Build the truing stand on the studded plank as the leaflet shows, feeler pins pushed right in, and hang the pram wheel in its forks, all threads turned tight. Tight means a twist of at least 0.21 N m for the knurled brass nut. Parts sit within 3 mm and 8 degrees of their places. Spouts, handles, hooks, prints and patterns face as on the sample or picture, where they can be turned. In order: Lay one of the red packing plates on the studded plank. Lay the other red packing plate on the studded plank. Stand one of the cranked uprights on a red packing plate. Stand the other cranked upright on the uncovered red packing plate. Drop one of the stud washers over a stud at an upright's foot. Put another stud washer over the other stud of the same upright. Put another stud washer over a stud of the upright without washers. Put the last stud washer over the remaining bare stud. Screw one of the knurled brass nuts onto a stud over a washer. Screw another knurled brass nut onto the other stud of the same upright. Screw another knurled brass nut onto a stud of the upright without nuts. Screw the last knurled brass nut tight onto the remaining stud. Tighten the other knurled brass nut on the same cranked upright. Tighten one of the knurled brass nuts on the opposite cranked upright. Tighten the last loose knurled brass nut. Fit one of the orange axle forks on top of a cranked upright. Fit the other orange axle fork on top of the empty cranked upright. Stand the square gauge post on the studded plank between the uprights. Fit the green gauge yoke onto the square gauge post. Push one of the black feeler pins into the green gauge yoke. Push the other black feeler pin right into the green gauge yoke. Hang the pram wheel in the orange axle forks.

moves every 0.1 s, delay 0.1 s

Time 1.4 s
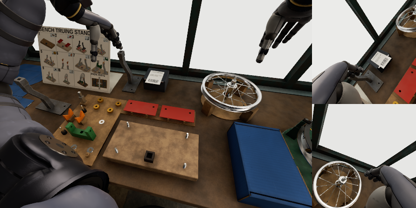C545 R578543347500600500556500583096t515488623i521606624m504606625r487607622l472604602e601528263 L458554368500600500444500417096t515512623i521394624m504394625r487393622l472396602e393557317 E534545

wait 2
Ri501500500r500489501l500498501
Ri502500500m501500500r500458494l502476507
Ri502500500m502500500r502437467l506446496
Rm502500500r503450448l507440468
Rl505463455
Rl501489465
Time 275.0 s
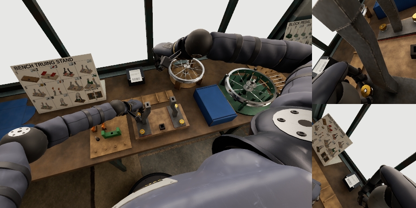C557 R504599360486598515434479573000t514537623i518549625m506544568r490541560l478540555e606561321 L475677348500600499442499418022t515474624i524437626m506437625r490460566l479461559e416588277 E473557

L500499500500521500500t502473490i498514495m499514494r500500497
L500499499500521500500t500474491r500500497l501499497
L500499499501522500500t498479493i497511496m500510496r500500497
L500499499501522500500r500500497l501499498
L500499499500521500500r500500497l500500498
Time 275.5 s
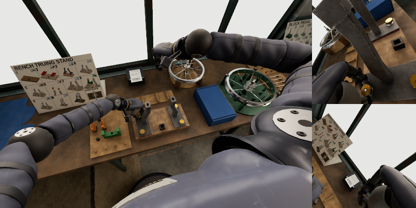C557 R504599360486598515434479573000t514537623i518549625m506544568r490541560l478540555e606561321 L475677348499600499417499445018t518471624i524438625m505439625r490460561l479460555e420592277 E473557

R500500499 L500499499500520500500
L500499499500518500500t497479493m500511495r500499497l500500498
L500499499500511500500t497476491i498513495m500513494l500499498
Ri500501500 L500499499500505500500t497473489i498515495m500514493
Lt498470487i498516494m500516492r499499499l500499499
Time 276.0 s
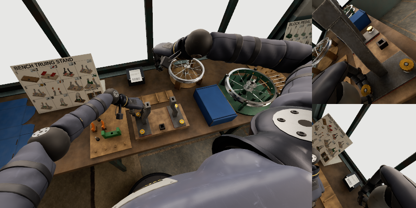C557 R504599360486598515434479573000t514537623i518549625m506544568r490541560l478540555e606561321 L475677348500600499404500473018t518471624i523438625m505439625r490459557l479460552e429594278 E473557

Ll500499499
Lt498476491i498513495m500513494
Lt499491498i499505499m501505498r501500500
Ri500502500 Lt500501500i500499500m500499500l500501501
Ri500502500 Lt500502500i500498500m500498500
Ri500502500 Lt500503500i500497500m500497500
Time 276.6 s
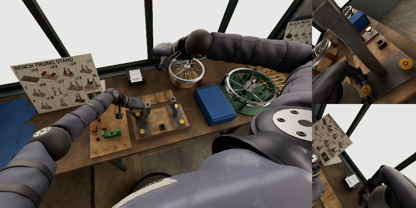C557 R504599360486598515434479573000t514537623i518548625m506544568r490541560l478540555e606561321 L475677348500600499403500474021t518473624i524437625m505438625r491458556l478459551e430594279 E473557

Ri500502500 Lt500503500i499496500m500496500
Ri500502500 Lt499505500i499494500m501492500r500502503l500500502
Ri500502500 Lt498502500i500495500m501494500r499501506l501501503
Ri500502500
Ri500502500 Lr499500503l501501505
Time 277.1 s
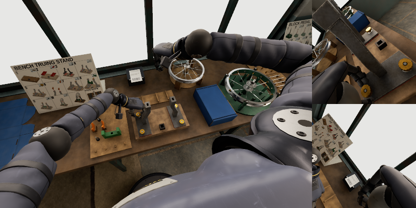C557 R504599360486598515434479573000t514537623i518548625m506544568r490541560l478540555e606561321 L475677348500600499403500475033t516478624i524430625m506430625r490460561l478460554e429594279 E473557

Ri500502500 Lt499500500r500500502
Ri500502500 L500500500r500500502l500500504
Ri500502500 L500500500500499500500r500500502l500500502
Ri500502500 L500500500500493500500r500500502
Ri500502500 L500499499500487500500r500500502
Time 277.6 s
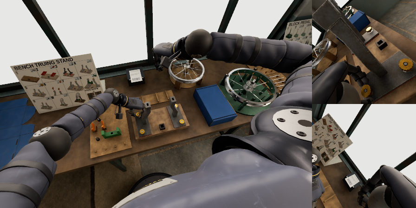C557 R504599360486598515434479573000t514537623i518548625m506544568r490541560l478540555e606561321 L475677348500600499404499473033t515477624i524429625m506429625r490460564l479461559e429594279 E473557

Ri500502500 L500499499501483500500e478495495
Ri500502500 L500499499501480500500
Ri500502500 L500500500500479500500
Ri500502500 L500500500500478500500
Ri500502500 L500500500500478500500
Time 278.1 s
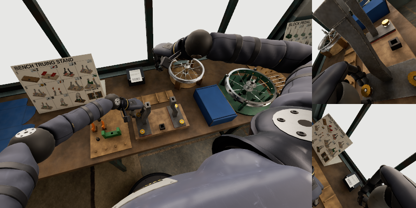C557 R504599360486598515434479573000t514537623i519548625m506544568r490541560l478540555e606561321 L475677348499600500418499442033t515477624i524429625m506429625r490460566l479461559e420591277 E473557

Ri500502500 L500500499500479499500e493488504
Ri500502500 L501500499500479499500e495496500
Rt501504499i500502500 L500500499499479500500
Ri500502500 L500499501500480500500
Ri500502500 L500499501500482500500
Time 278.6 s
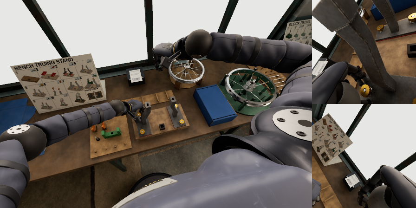C557 R504599360486598515434479573000t514537623i519548625m506544568r490541560l478540555e606561321 L475677348499600499445499416033t515477624i524429625m506429625r490460566l479461559e416588278 E473557

Ri500502500 L499500500500488500500
Ri500502500 L499500500
Ri500502500
Ri500502500
Ri500502500 Lt500498500i500502500m501502500
Ri500502500 Lt500496500i500505500m501505500
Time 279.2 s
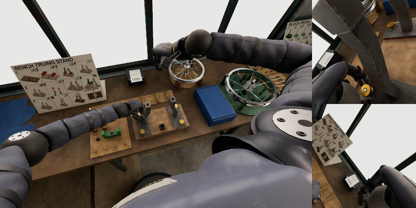C557 R504599360486598515434479573000t514538624i519548625m506544568r490541560l478540555e606561321 L475677348500600499458499409033t515477624i524429625m506429625r490460566l479461559e416592275 E473557

Ri500502500 L500501501501500499500m500505500
Ri500502500 Lt500496500i500505500m500505500
Lt500497500i500505500m500505500
Lt500501500i500505500m500505500
Li500503500m500500499
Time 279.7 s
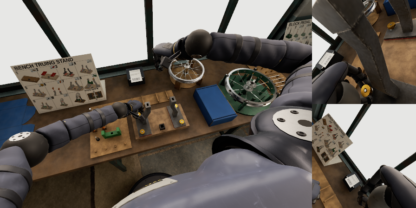C557 R504599360486598515434479573000t514538624i519548625m506544568r490541560l478540555e606561321 L475677348501600500458500409023t515473624i524436625m507436626r490460566l479461559e416592275 E473557

L500500500500505500500t500489498i499504499m500505498r500500499
Rt500503499 L500500499500511500500t502476493i498510496m499511495r500500497l500500497
L500500499500514500500t503467487i497516494m499516493l501500497
Ri500502500 L500500500500516500500i497515494m499516493r500500497
L500499501500517500500t502470488i497515494m499516493r500500497l501499498
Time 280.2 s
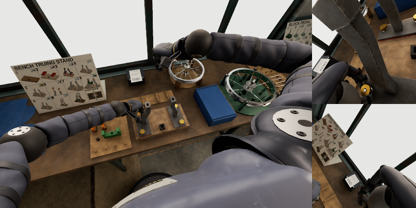C557 R504599360486598515434479573000t514537624i519548625m506544568r490541560l478540555e606561321 L475678348500600500444500417018t517471624i524439625m506437625r490460563l479461557e416589277 E473557

L500499501500518500500t499479493i498511496m500512495l500500498
L500499501500519500500t498475491i498513496m500513495r500500497l500500498
L500499500500519500500t497471489i498515495l500500498
L500499500500519500500t496468487i498516494m500514494r500499497l500499498
L500500500500519500500m500514493l500499498
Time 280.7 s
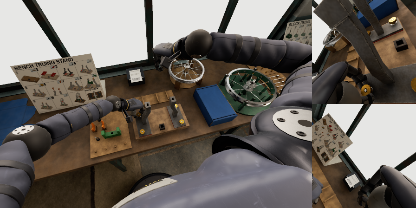C557 R504599360486598515434479573000t514537624i519548625m506544568r490541560l478540555e606561321 L475678349500600500420500440017t520471624i523438625m506439625r490460559l479460554e419589278 E473557

L501500500500519500500t495469487r500499498l500499498
L501499500500518500500r500499498
L500499500500517500500
L501500500500516500500t494468487r499499499l500499499
L501500500500511500500
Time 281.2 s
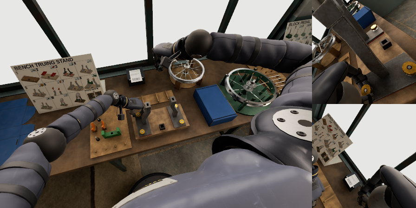C557 R504599360486598515434479573000t514537624i519548625m506544568r490541560l478540555e606561321 L475678348500600499405500468017t520471624i523439625m506439625r490459556l478459551e426594278 E473557

Lt492468487r500498499
hold
Lt491468486r500499500
Lt492473489i498513495m500511495
L500499500t496488497i499506498m500505498
Lt500501500i500499500m500499500
Lt500502500i500498500m500498500
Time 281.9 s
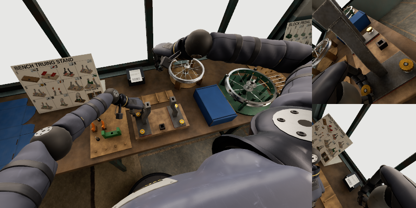C557 R504599360486598515434479573000t514537624i519548625m506544568r490541560l478540555e606561321 L476678349500600499404500474018t521471624i523438625m506439625r490457556l478458551e430594279 E473557

Lt499502500i500497500m500497500
Lt499503500i500496500m500496500
Lt497505500i500493500m500493500r500502503l500501503
Lt495504500r500501504
Lt496502500m500496500r500503504l501502506
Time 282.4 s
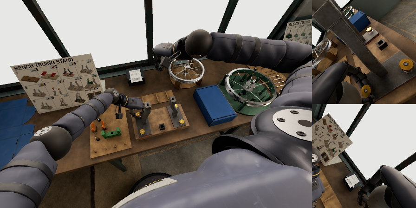C557 R504599360486598515434479573000t514537624i519548625m506544568r490541560l478540555e606561321 L476677349500600499403500474028t520476624i523433625m506434625r490457557l478458551e430594279 E473557

Lt497500500r500501505l500501503
Lr500500504l500500503
Lt499499500r500499504l500500502
Lr500500502
L500500500501495500500r500500502
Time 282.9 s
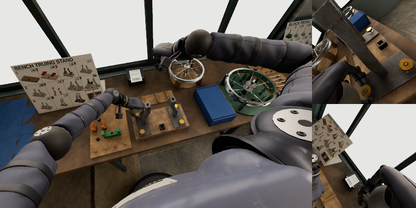C557 R504599360486598515434479573000t514537624i519548625m506544568r490541560l478540555e606561321 L475677349500600499403500474033t516478625i523429625m506430625r490459564l478460557e430594279 E473557

L500500499501489500500r500501501l501500501
L499499499501486500500
L499499500500484500500
Ri500502500 L499500500500483500500l500501501
L501500499500482500500
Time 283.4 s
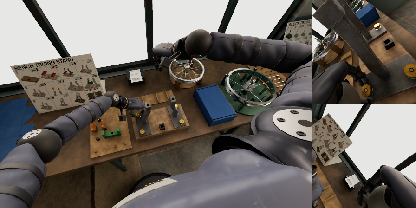C557 R504599360486598515434479573000t514537624i519548625m506544568r490541560l478540555e606561321 L475677349500600500410500456033t516477625i523429625m506430625r490460566l479460559e423593277 E473557

L500500500500481500500
L500500500500481500500
L500500500500481500500
L501499499500482500500
L501499499500482499500
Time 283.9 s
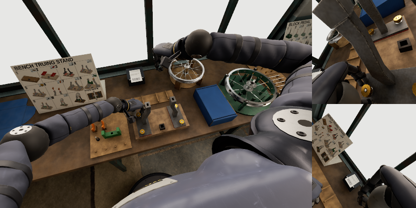C557 R504599360486598515434479573000t514537624i519548625m506544568r490541560l478540555e606561321 L475677348499600500430500429033t516477625i523429625m506430625r490460566l478461560e417588278 E473557

L501500499500482499500e498503497
L500501499499483500500
L499499501500485500500
L499500501500490500500
hold
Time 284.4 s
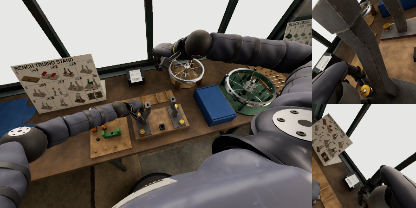C557 R504599360486598515434479573000t514537624i519548625m506544568r490541560l478540555e606561321 L475678348500600500454500411033t516477625i523429625m506430625r490460566l478461560e416590276 E473557

L500500500
hold
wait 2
Lt499495500i500504500m500504500
L499500500500499499500
Lt500495500i500505500m500504500
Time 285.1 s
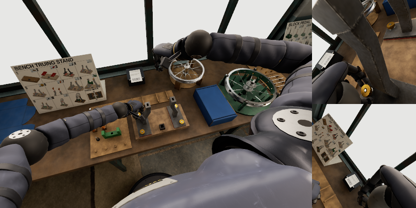C557 R504599360486598515434479573000t514537624i519548625m506544568r490541560l478540555e606561321 L475678348500600500457500410028t515475625i523431625m506432625r490460566l478461560e416591276 E473557

Lt500500499i500505500m500504500
Lt500501500i500505500m500504500
L500500500500501500500i500502500m500504500
L500500500500505500500t500494499i500503499m500502499
L500500499500510500500t502480495i499508497m500507497r500499498l500499498
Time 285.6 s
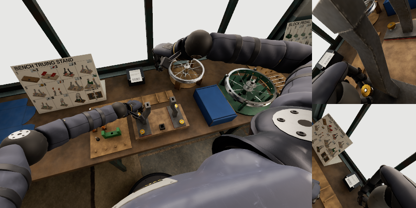C557 R504599360486598515434479573000t514537624i519548625m506544568r490541560l478540555e606561321 L475678348501600500457500410023t515475625i523436626m506436625r490460566l478461560e416591275 E473557

L500500499500513500500t503469489i498514495m499512494r500500497l501500497
L500500500500514500500t503468487i498516494m499514493r500500497l501499497
L501500500500515500500t503468487i497518494m500515494r500500497l501499498
L501499500500516500500t501476491i498515495m500511496r500500497l501499498e503500502
L501499500500516500500t501477492m500509497r500500497l500500498
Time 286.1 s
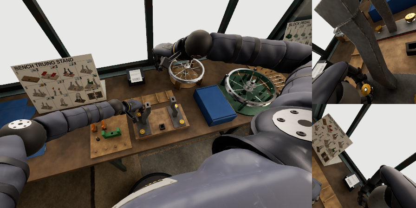C557 R504599360486598515434479573000t514537624i519548625m506544568r490541560l478540555e606561321 L475678348500600500436500423018t517471624i523436625m506439624r490460562l479460556e417584280 E473557

L501500499500517500500t500473490i498516495m500510496r500500497l500500498
L501500499500517500500t499470488i498518494m500510495l500500498
L502500498500517500500t498468487i497519493m500511495r500499497l500499498
L502500498500517500500m500510495l500499498
L502500498500517500500i497520492
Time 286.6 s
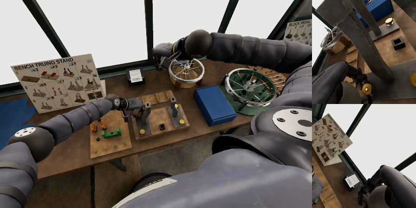C557 R504599360486598515434479573000t514537624i519548625m506544568r490541560l478540555e606561321 L475678349500600500417500445017t519471624i523436626m506441624r490459558l479459552e420591277 E473557

L502500497500517500500r499499499l500499499
L502500497500516500500t496469486
L502500497500515500500
Rt500504499 L502499496500514500500t495469487m499509496r500498499
L502499496499509500500
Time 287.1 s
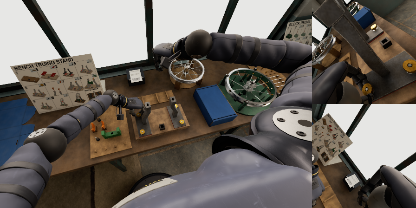C557 R504599360486598515434479573000t514537624i519548625m506544568r490541560l478540555e606561321 L475678349501600501405501469017t519471624i523435626m506441624r490458556l478458551e427594278 E473557

L502500497499504500500
hold
Lt494469487m501508496
L500500499500500500500
hold
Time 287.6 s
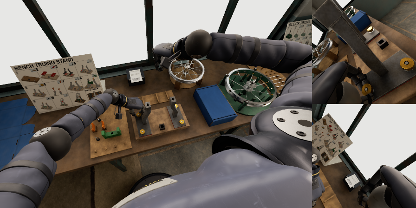C557 R504599360486598515434479573000t514538624i519549625m506544568r490541560l478540555e606561321 L475678349501600500404501473017t519470624i524436625m505442624r490457556l478458551e430594279 E473557

Lt493469487
hold
L500500500500500500500
Lt492469487
hold
hold
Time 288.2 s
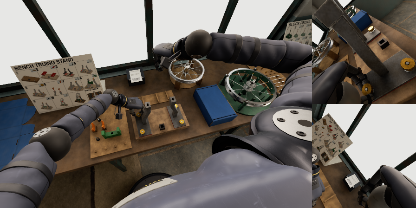C557 R504599360486598515434479573000t514538623i519549625m506544568r490541560l478540555e606561321 L475678349501600500404501472017t518470624i524436625m505441624r490457556l478458551e429594279 E473557

Lt495470488i497519493m500508496
Lt495485495i499509497m500504498
Lt501500500i500499500m500499500
Lt500502500i500498500m500498500
Lt499503500i499498500m500497500
Lt499503500i499497500m500496500
Lt498505500i500494500m501491501r500502502l500501502
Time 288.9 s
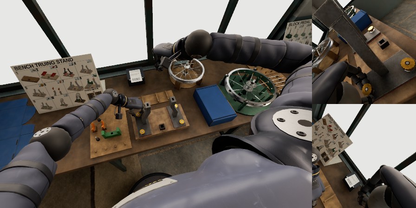C557 R504599360486598515434479573000t514538623i519549625m506544568r490541560l478540555e606561321 L475678349501600500404501472023t518474624i524433626m505439624r490457556l478458551e430594279 E473557

Lt498504500i500497500m501490501r500501504l500501503
Lt498502500m501494501r500502507l501502505
Lt498500500l500501503
Lr500500504
Lr500500502l500500502
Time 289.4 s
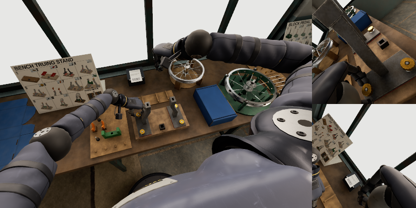C557 R504599360486598515434479573000t514538623i519549625m506544568r490541560l478540555e606561321 L475678349501600500404501472033t516478624i524429626m506429625r490459563l478460556e430594279 E473557

Lr500500502
Ri500501500 L501499498500498501500
L502499496499493502500r500500502l501500501
L502499496499487501500r500501501
L501500497500484500500l500500501
L500500499500483500500l500501501
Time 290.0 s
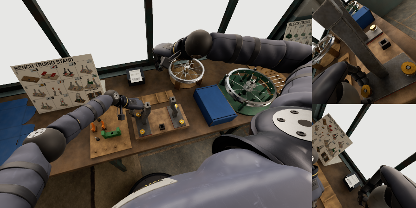C557 R504599360486598515434479573000t514538624i519549625m506544568r490541560l478540555e606561321 L475677348499600499407499463033t515477624i524429626m506429625r490459566l479460558e425594277 E473557

L500500500500483500500
L500499500500482500500e488487503
Ri500502500 L500499500500481500500
L500500500500481500500
L501500499500481500500
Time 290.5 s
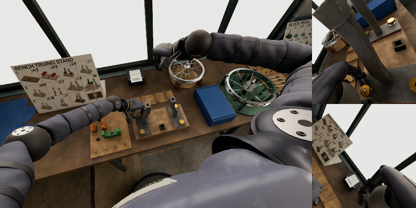C557 R504599360486598515434479573000t514538624i519549625m506544568r490541560l478540555e606561321 L475677348499600499424499435033t515477624i524429626m506429625r490460566l478461559e418589278 E473557

L501500499500482499500e496498500
L500500499500483499500
L499500499500483500500
L500499500500484500500
L499500501500489500500
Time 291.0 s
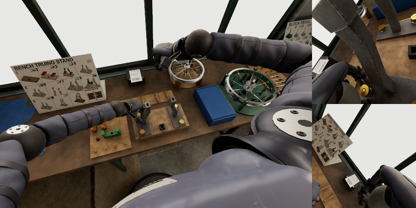C557 R504599360486598515434479573000t514538624i519549625m506544568r490541560l478540555e606561321 L476677347500600499448499415033t515477624i524429626m506429625r490460566l478461559e416588277 E473557

L500500501500495500500
hold
hold
Li500502500m500501500
Ri500502500 L499500501t500495500i500506500m500505500
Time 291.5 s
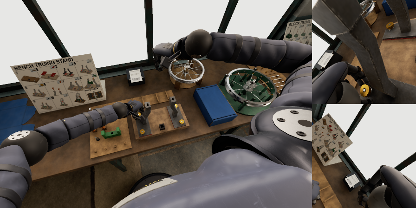C557 R504599360486598515434479573000t514538624i519549625m506544568r490541560l478540555e606561321 L476677348500600499457499410033t515477624i524430626m506429625r490460566l478461559e416591275 E473557

Ri500502500 L498500502501499500500
Ri500502500 L499500502i500506500m500505500
Lt500496500i500506500m500505500
Lt500501500i500506500m500505500
L500500500500501500500t500495499i499504499m500502499
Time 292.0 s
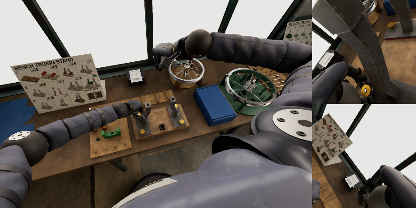C557 R504599360486598515434479573000t514538624i519549625m506544568r490541560l478540555e606561321 L475677348500600500458500409022t515473625i524437626m506436626r490460566l478461559e416592275 E473557

L500501499499506500500t501482494i498509496m500508496r500499498l501500498
Rt501503499i500502500 L500501499499512500500t503469488i497514494m499513493r500500497
Ri500502500 L499500500500515500500t503467487i497516494m499515493r500500497l501499497
Rt500503499 L499499500500516500500i498516494r500500497
L499499500500517500500i498517494r500500497l500500498e503496503
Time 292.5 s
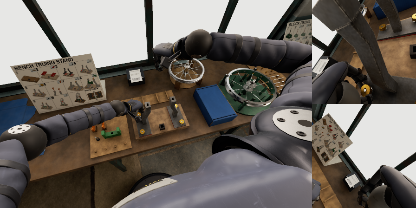C557 R504599360486598515434479573000t514538624i519549625m506544568r490541560l478540555e606561321 L475678348500600499443500418018t517470624i523438625m505437624r490460563l479460556e416588278 E473557

L500500501500518500500r500500497l500500498
L500500500500519500500t498469487r500500497l500500498
L500499500501520500500
L501500499501520500500t494470487i497518493m500511495r500499497l500499498
L501500499500520500500
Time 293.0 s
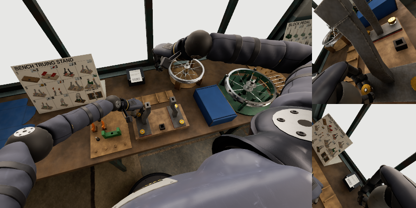C557 R504599360486598515434479573000t514538623i519549625m506544568r490541560l478540555e606561321 L475678349500600500419500441016t523469624i524438626m505440624r490460559l479460553e419590277 E473557

L501499499500519500500t491470487l500499498
L500499500500518500500
L500499501500517500500t489471488i496515494m501512495r499499499l500499499
L500499501501515500500
L500499500501510500500t486472487r500498499
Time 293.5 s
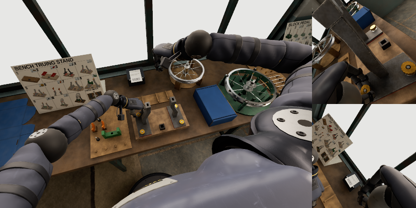C557 R504599360486598515434479573000t514538623i519549625m506544568r490541560l478540555e606561321 L475678348500600499405500468013t525468623i525440625m504439624r490459556l478458551e427594278 E473557

hold
Lt485472487m501513494
hold
Lt490478492i497511496m501510496
Lt495493498i499504499m500503499
Lt500501500i500499500m500499500
Lt499502500i500498500m500498500
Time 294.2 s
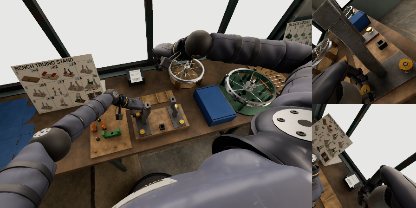C557 R504599360486598515434479573000t514538623i519549625m506544568r490541560l478540555e606561321 L475678348500600500404500473014t525468624i525440625m505439624r490457556l478458551e429594279 E473557

L500500500t499503500i500497500m500496500
Lt498503500i500496500m500496500
Lt493507500i500492500m501492500r500502504l500502504
Lt490508501i499493500m501495501r500501504l500501503
Lt491505501m501497501r500502507l501502505
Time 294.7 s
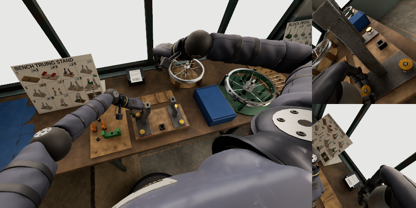C557 R504599360486598515434479573000t514538623i519549625m506544568r490541560l478540555e606561321 L475678348500600500403500474026t524474624i525434625m505432625r490458557l478459552e430594279 E473557

Lt495501500m501499500l500500503
Li499500500r499500503l500500503
Lr500500502l500500502
Lt500499500r500500502
Ll501500501
Lr500500501l501500501
Lr500500501
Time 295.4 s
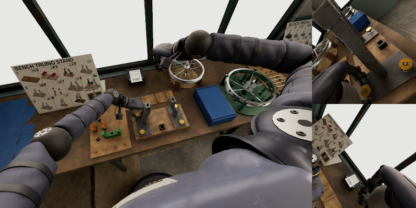C557 R504599360486598515434479573000t514538623i519549625m506544568r490541560l478540555e606561321 L475678348500600500403500474033t515477624i524430625m506429625r490459566l479460559e430594279 E473557

Ll500501501
L500497500
R500499499 L500485500500498500500
R500498499 L500471501500494500500e470483501
R500498499 L499458501500485500500e458471501
R500498500500501500500 L499452500500478500500e456461502
R500499500 L500454499500475500500
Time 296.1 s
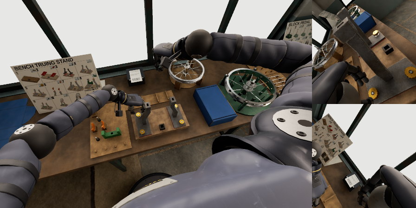C557 R504599360486598515434479573000t514538623i519549625m506544568r490541560l478540555e606561321 L475667349500600500407500464033t515477624i524430625m506429625r490460566l478461559e418587279 E473557

L502459499499475499500
L502463499499475499500e484459504
L501466500499474499500e488471501
L501466501499473499500e491480499
L499466502499472499500e494486499
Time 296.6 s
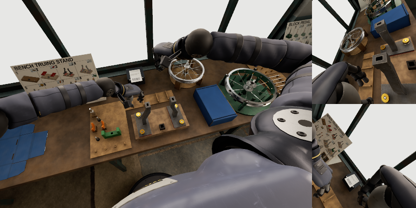C557 R504598360486598515435479573000t514538623i519549625m506544568r490541560l478540555e606561321 L475645349500600500432500427033t515477624i524430625m506429625r490460566l478461559e405566280 E473557

L499466504500472500500e498487501
L499468506500472500500e502490503
L500470504500471500500e504490504
L502475498500471500500e508493506
L505485488500472500500e509497506
